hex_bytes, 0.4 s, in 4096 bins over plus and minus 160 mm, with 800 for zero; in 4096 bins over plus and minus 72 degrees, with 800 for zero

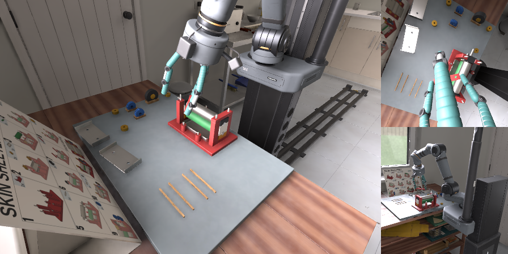R -14 287 523, -29 95 14, -30 -23 92, 93. Base. Camera 467, 2 60 80, 100 -3 0

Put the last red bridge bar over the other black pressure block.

69DC318D96AC876AC55E2800800800
